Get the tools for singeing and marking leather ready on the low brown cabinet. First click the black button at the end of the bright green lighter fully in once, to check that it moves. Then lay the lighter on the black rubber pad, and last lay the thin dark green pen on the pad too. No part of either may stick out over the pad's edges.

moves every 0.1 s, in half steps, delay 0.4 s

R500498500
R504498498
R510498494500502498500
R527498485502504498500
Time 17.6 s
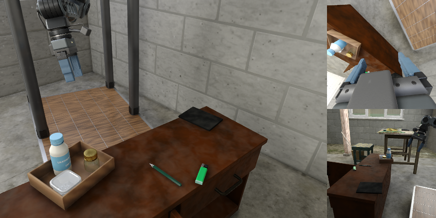C530 R424589450525595480494522597094e401542551

R547498470504508498500
R566500457504508496500
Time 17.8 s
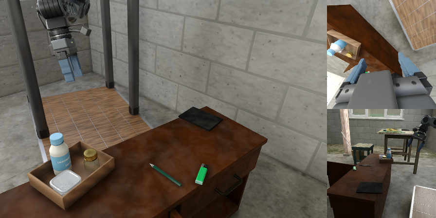C530 R425589450525595480494522597094e402543550

R580504451504508496500
R584510450504510496500
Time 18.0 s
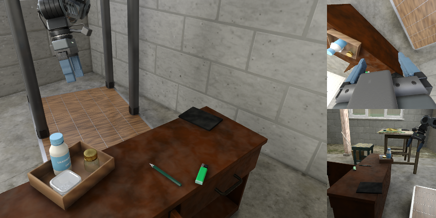C530 R427590449525595480496521598094e403545548

R584516446504510496500e531542427
R584520446504508496500e531538425
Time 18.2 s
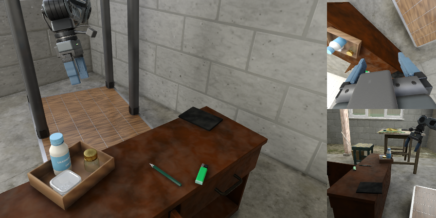C530 R435590444526595481499520598094e406550542

R586524448504508496500
R584524448504508496500
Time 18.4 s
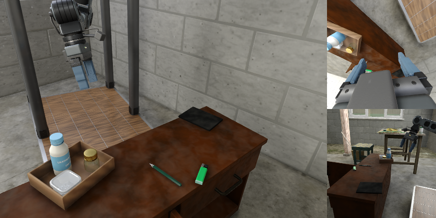C530 R444591438526595482503518598094e410555534

R584524446502508496500
R582522448502510496500
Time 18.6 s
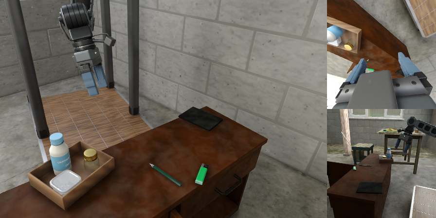C530 R453594432527595483507516598094e413559526

R582522448504510496500
R584524448504508494500
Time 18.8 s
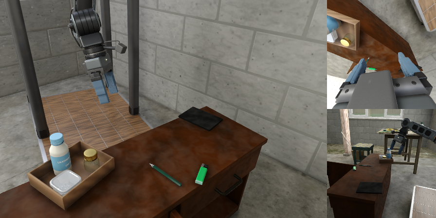C530 R463597426528595484510514598094e418563518

R586524446502508494500
R584522448502508496500
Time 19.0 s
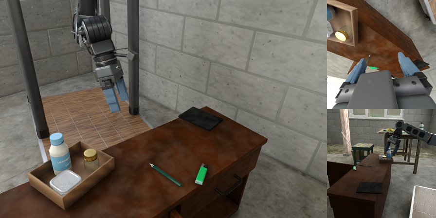C530 R472600421528595484514513598094e423565511

R582522448504508496500
R584522448504508496500
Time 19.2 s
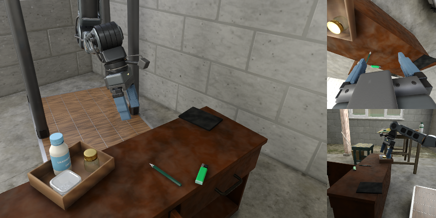C530 R481603415529594485517511598094e428567503

R584522448502510496500
R584524448502510496500
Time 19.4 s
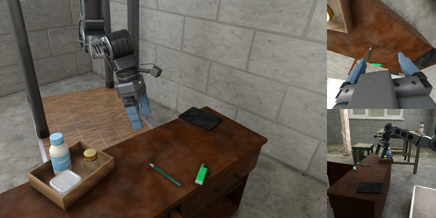C530 R491606409530594485520509598094e433567496

R582524448504508496500
R584522448504508494500
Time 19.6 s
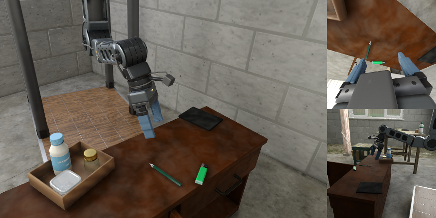C530 R500610403531594486523507597094e439567488

R584522448502510494500
R574520453502510496500
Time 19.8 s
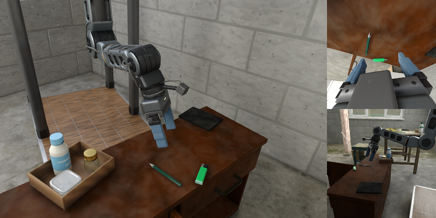C530 R509613397531594486527506596094e445566481

R562516461504508496500
R541508474502506496500
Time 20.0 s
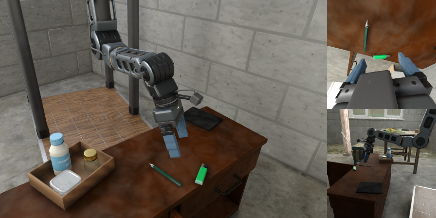C530 R519616391532594487530503595094e451564474

R521502487
R506500496500502498500
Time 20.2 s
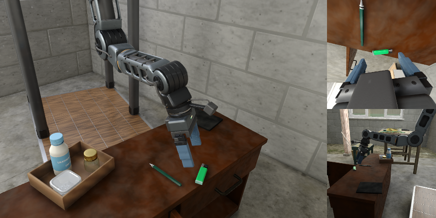C530 R528619386533593486533502594094e457561467

hold
hold
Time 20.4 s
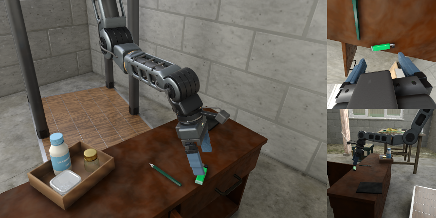C530 R533620383534593487536500593094e461559463

hold
hold
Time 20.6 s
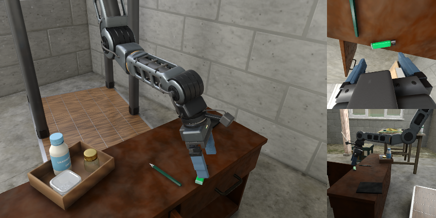C530 R533620382534593487536500593094e462559462

hold
R498494502
hold
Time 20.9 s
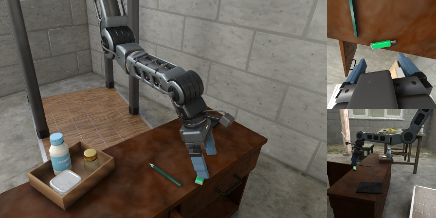C530 R533621382534593487536500593094e462559462

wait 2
R500496502
R502496504
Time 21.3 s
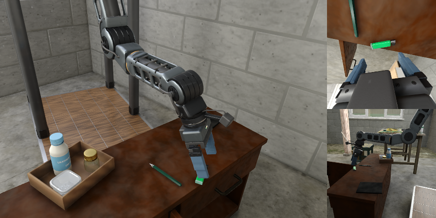C530 R533620382534593487536500593094e461559463

R508502508
R510512510500502500500
R508526508
R504536506
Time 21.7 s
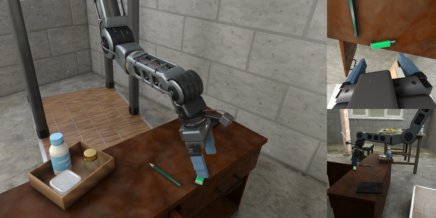C530 R533620382534593487537500593094e461559463

R502536502
R500534500
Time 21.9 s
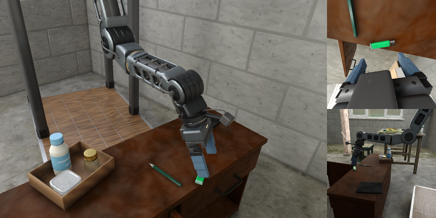C530 R534621383534593487537500593094e462559463

R500522500
R500510500
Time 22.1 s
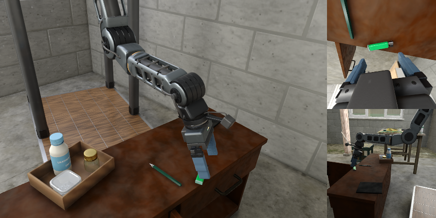C530 R535625384534593487537500593094e462559463

hold
hold
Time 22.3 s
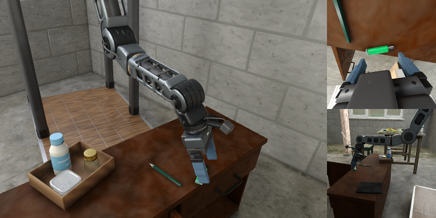C530 R535629384534593487537500593094e463559462

hold
hold
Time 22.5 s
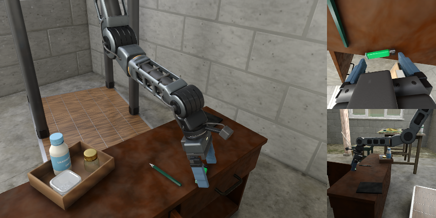C530 R535632384534593487537500593094e463558462

R498496500500500500477
hold
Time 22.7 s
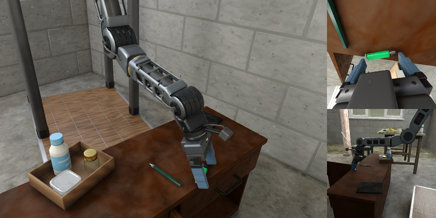C530 R535632384534593486537500593094e463558462

hold
hold
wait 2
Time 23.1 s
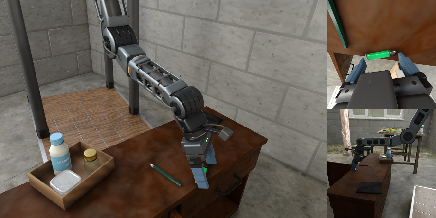C530 R535632384534593487537500593094e463558462

hold
hold
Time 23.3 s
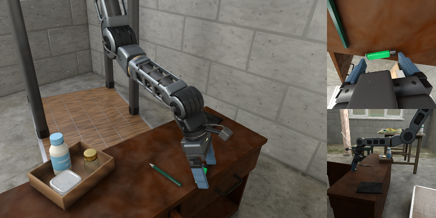C530 R535632384534593487537500593086e463558462

hold
R500498502500500500497
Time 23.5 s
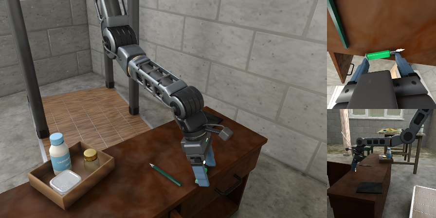C530 R535632384534593487537500593074e463558462

R500498502500500500497
R500498502500500500497
R500498500500500500497
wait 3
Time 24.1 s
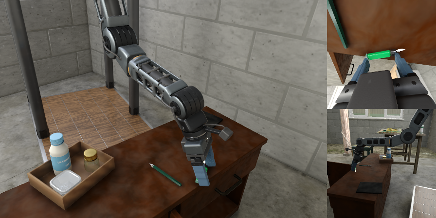C530 R535632384534593487537500593074e463558462

hold
R498498502500500500520
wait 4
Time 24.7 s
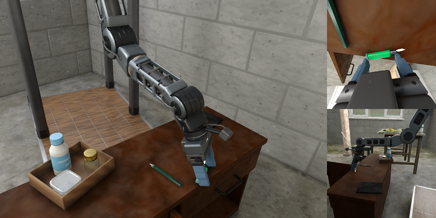C530 R535632384534593487537500593074e463558462

hold
R500490500498498500500
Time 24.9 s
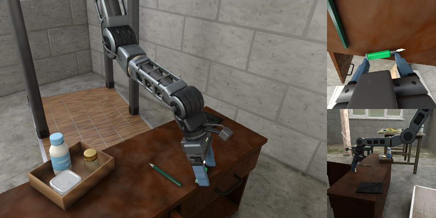C530 R535632384534593487537500593084e463559462

R500482500498494502500
R498476500498488506500
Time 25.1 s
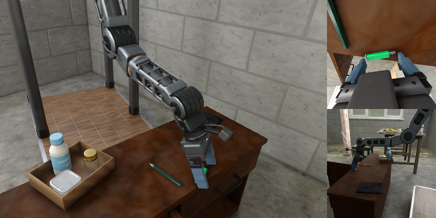C530 R535632384534593487537500593094e463558462

R496472500495478512500
R496476500493470516500
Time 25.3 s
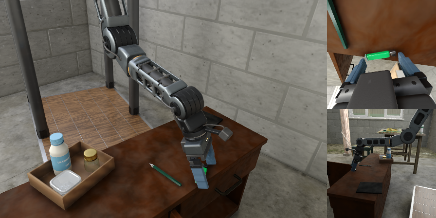C530 R535632384534593486537500593094e463559462

R496484500493468518500
R496492502493468518491
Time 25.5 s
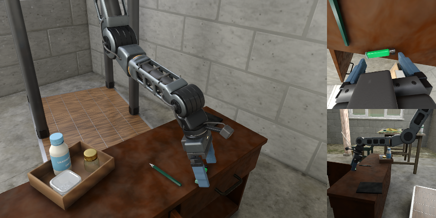C530 R535630384533594487533502594094e463558462

R496494502493468516500
R496494500493468516484
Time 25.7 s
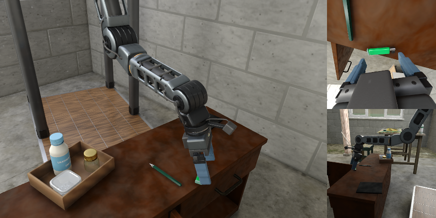C530 R535627384529595488522506597094e464558461

R494496500491468516500
R494498500491468518476
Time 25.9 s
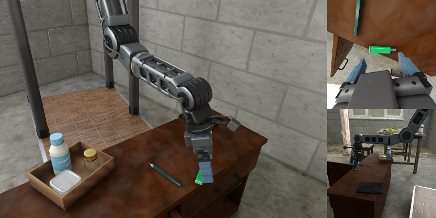C530 R534627384524597489509509599094e465557459

R494498500493468518500
R496496500493470516485
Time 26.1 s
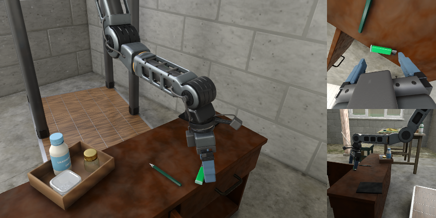C530 R534626384519597489496512599094e466556458

R496498500493470516500
R494500500493468518493
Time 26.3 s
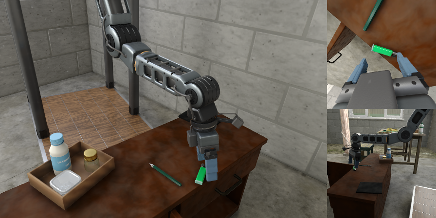C530 R533626384514598488483514598078e466556457

R496498500493468516500
R496496500493468516492
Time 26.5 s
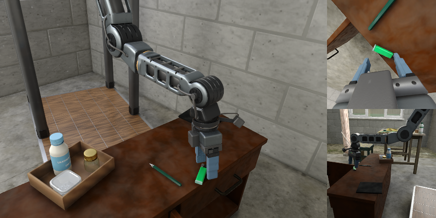C530 R533626384510599487471515595063e467555457

R496496502493468516500
R494496500491468518494
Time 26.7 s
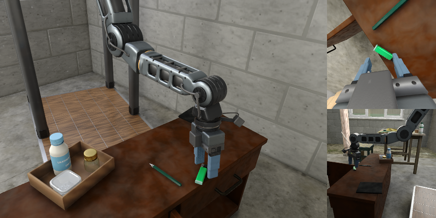C530 R533627384505599485459515590056e468554456

R494498500491468518500
R496498500493468516500
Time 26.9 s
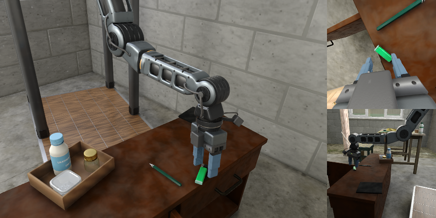C530 R532627384501599483447515584048e468554455

R496498500493470516500
R496500500493470516500
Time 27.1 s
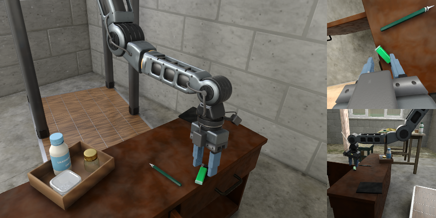C530 R532627384497598480436513576042e469554455

R494506500493468516500
R496512500493468516500
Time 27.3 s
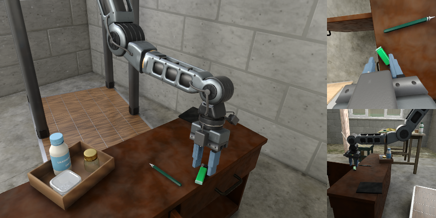C530 R531627384494597477427511567042e469554455

R496516500493472516500
R498514500493478512500
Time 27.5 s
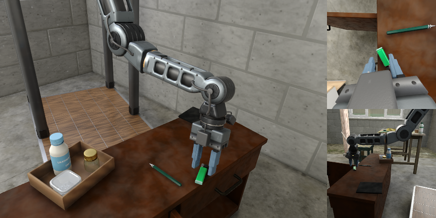C530 R531627384491596474419508558042e469554455

R498510502496488506500
R498506502498496502500
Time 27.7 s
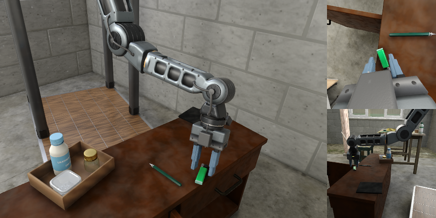C530 R530629384488595470412504547042e469554456

R500500500500498500500
hold
